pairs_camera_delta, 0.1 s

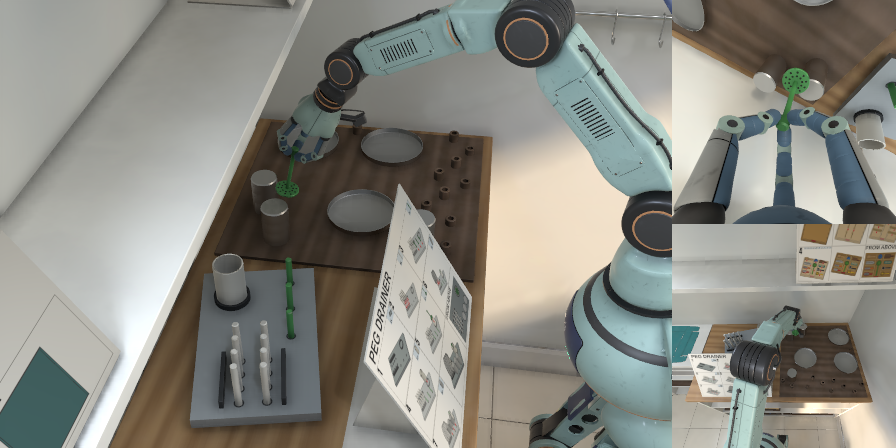R -81 -148 1648, -43 55 72, -28 68 -68, 10, tips 0 -13 146, 11 7 145, -12 7 145. Base. Camera 1148, -2 -77 -64

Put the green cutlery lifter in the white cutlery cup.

position x=-13 y=+23 z=-47 rotation rx=+0.2 ry=-3.8 rz=-1.7 grip=-10 thumb thumb_x=+0 thumb_y=+17 thumb_z=-10 index index_x=-19 index_y=-13 index_z=-14 middle middle_x=+20 middle_y=-14 middle_z=-14 | base forward=+0 left=+0 turn_left=+0.0
